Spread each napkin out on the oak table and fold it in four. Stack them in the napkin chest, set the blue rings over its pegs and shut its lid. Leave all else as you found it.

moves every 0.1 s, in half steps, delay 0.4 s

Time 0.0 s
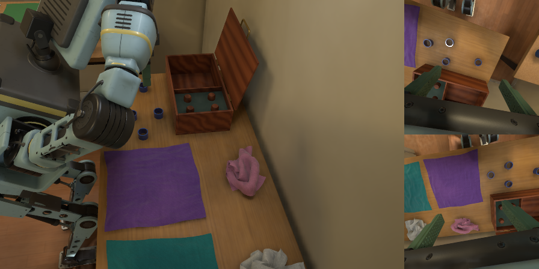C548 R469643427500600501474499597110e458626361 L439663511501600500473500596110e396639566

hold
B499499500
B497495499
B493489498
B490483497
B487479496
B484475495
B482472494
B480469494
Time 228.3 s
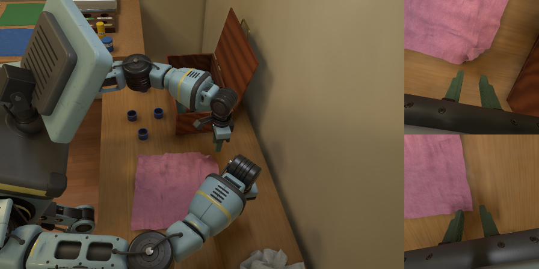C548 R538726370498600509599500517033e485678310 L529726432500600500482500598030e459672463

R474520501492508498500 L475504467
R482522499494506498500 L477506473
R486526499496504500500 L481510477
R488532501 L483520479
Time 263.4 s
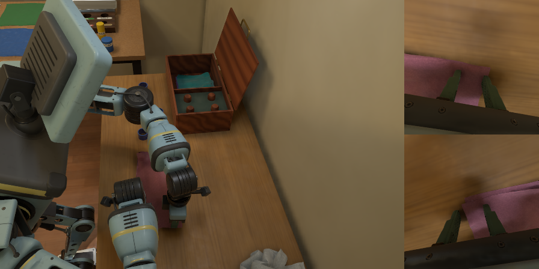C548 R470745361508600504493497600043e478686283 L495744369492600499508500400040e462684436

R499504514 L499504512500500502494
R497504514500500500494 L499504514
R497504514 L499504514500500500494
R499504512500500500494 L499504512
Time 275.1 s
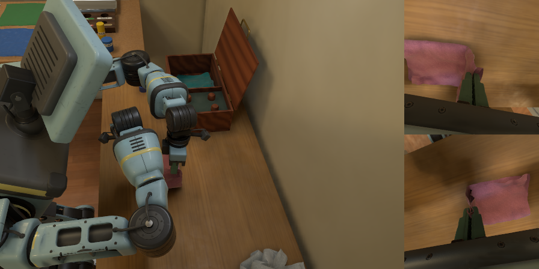C548 R466716398509599496491505599003e484668328 L493715399493599486509487401002e456671471

R496524540e488508545 L496524540
R496526540496500498500e488514541 L496528538496500500500
R496530538496500498500e486518545 L498532534496500500500
R496532536496500500500e486514539 L497534532496500500500
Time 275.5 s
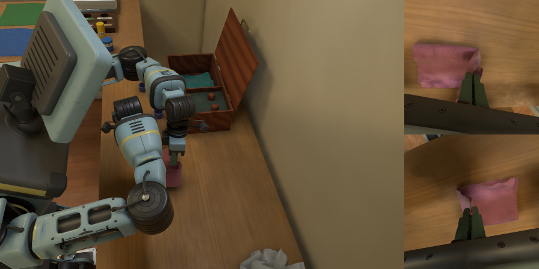C548 R465719407509599493491508599003e482668340 L492718407493598483509483402002e452675481

R496534534498500500500e486514535 L497534532496500500500
R497536530498500500500e486516533 L497536530496500500500
R497536528498498500500e487520531 L499538526496500500500
R497536526498498500500e487524529 L499538522496498500500
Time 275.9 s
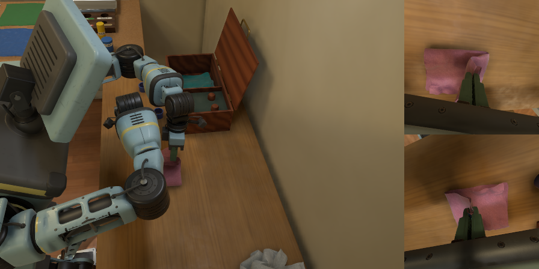C548 R465725416510599489490512599003e479671349 L491725416493598479510480402002e448680488

R497534522498500500500e489532524 L499536520
R499530516498500498500e491534518 L497530516498500500500
R499522512e493530512 L500522510
R498512506 L500512504
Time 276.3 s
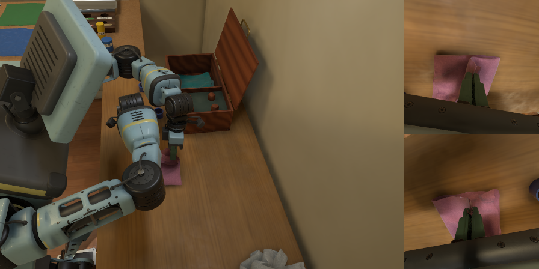C548 R464733423510599487490514598003e476675356 L491733422493597476510477403002e444684493

L500504502
hold
hold
R500500500498500502525 L500500500500500500526
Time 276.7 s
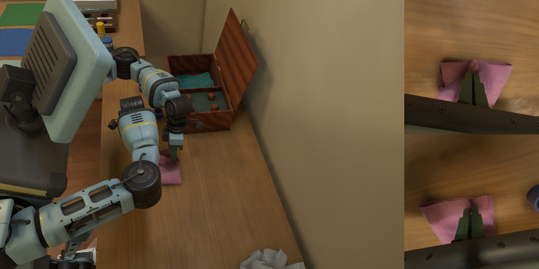C548 R464739426510598486490515598003e474681359 L490739425493597475510476403002e442687495

hold
R500500500500500500500
hold
hold
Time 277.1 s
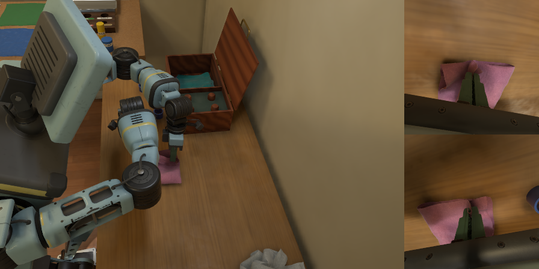C548 R464739426510598485490516598012e474681359 L490739425493597475510476403002e442687495

hold
hold
hold
hold
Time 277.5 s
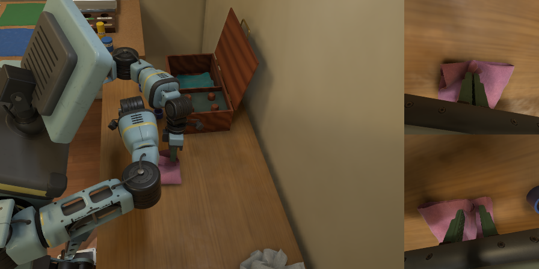C548 R464739426510598485490516598028e474681359 L490739425493597475510476403016e442687495

Re500514498
R500498502e498528500
Re498530498
R500500502502500500500 L500500502502500500500
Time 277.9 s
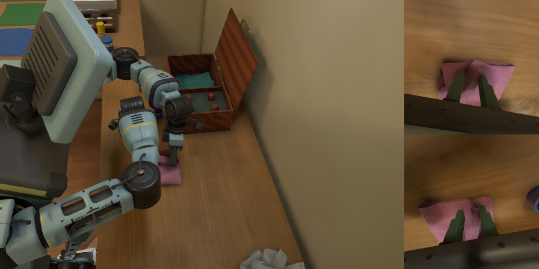C548 R464739426510598485490516598028e474681359 L490739425493597475510476403028e442687495

R500502504504500500500 L500500506504500500500
R498500510506500500500 L497502514510500500500
R497502518510500500500 L497504524516500503500
R497504524512500503500 L497504530516500503500
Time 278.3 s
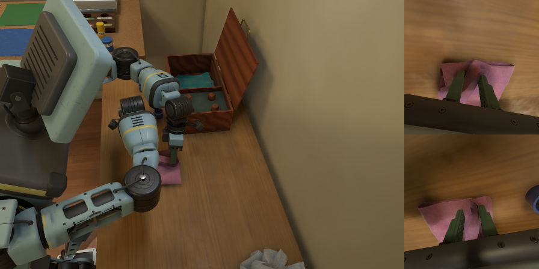C548 R464739426510599486490515598028e474687359 L490739425493597476510476403028e442687495

R497506526512500503500 L497504532516500501500
R495504528512500503500 L494504534518500501500
R495502524512500501500 L497502532516500503500e502486498
R497494518508500500500 L497494524512500503500e502482498
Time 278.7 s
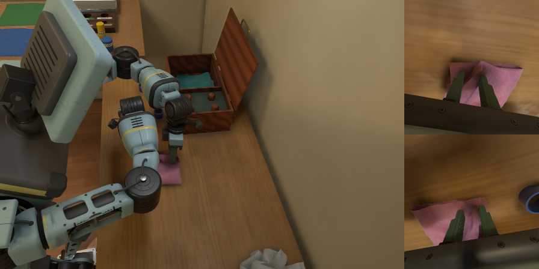C548 R463740431509599494490507599028e474687359 L490740431492599487510487401028e442685495

R499484512 L497484516
R500472508e496504508 L498472508
R500472504e496510506 L500460504
R500486500 L500466500
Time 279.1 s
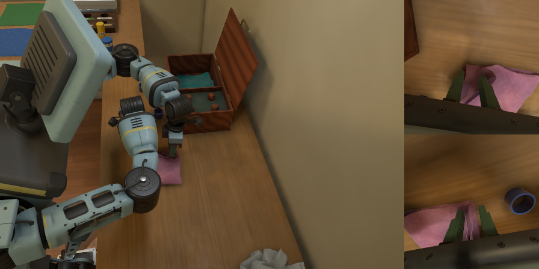C548 R463739435508600501490500599028e473688360 L489739437491600497510498401028e442682495

L500484500
hold
R500500500
hold
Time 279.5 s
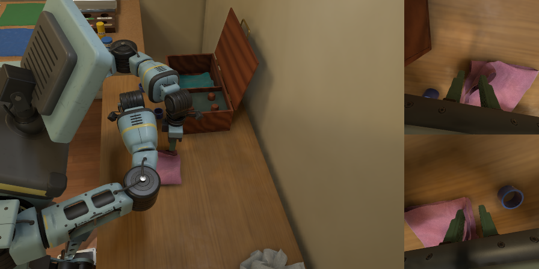C548 R463735436508600501490500599028e473689361 L489733438491600497510498401028e442679496

R496494494500498502500 L500496496500500500485
R493484484500494508500e513480483 L502486492502500498500
R491476470500492510500e519472473 L505480488502500496500
R490472457500492510500 L505478484504502494500
R488472449498494508500 L503484478
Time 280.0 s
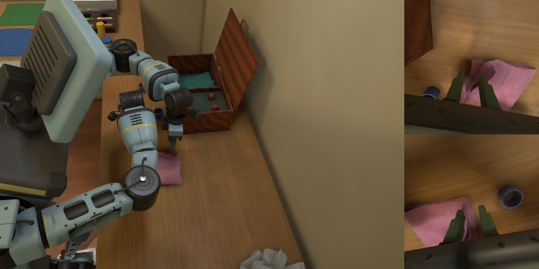C548 R462735436508600501489500599028e473689361 L489732438491600497510498401028e442679496

R491474440 L503492472502500498500
R495476436e527468441 L504500466
R497478432e525462439 L502502460
R501478432 L502504460
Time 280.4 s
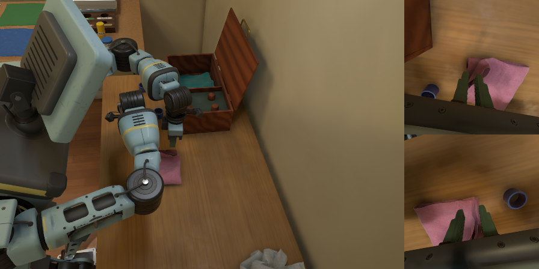C548 R460729428501600501484499599028e477685353 L489728435494600499510500400013e444676493

R505478434 L502506462
R507478436 L501508468
R509480436 L501512478
R511480434e509480434 L501522484e506504490
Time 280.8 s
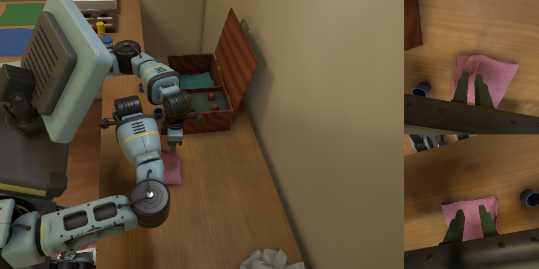C548 R459724414501600500483500599028e482679340 L490728427494600500510500400013e448677488

R511480436e507462428 L501534488
R511480436e503470432 L500536490
R511482436e501486432 L500534494
R511482434 L502526506
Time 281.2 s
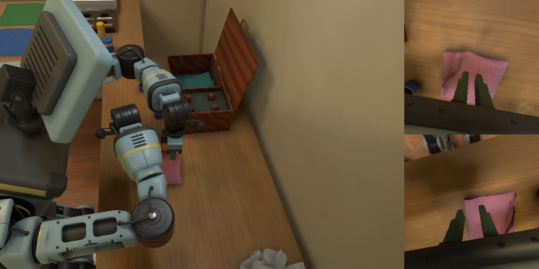C548 R461719398500600500483500599028e485676326 L490731420494600500510500401013e450678484

R511482432 L499524522
R513480435 L497514532
R513482435 L496514536
R515484435 L498512540e479498529
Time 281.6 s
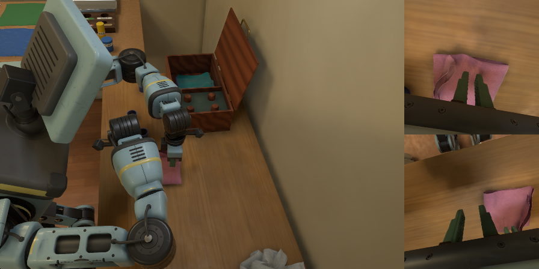C548 R462715385501600501483500599028e485672311 L490738419494600500510500400013e451682483

R515484435500500502500 L498510540
R515484433 L498506534
R515486431 L497504528
R517488437 L499492518
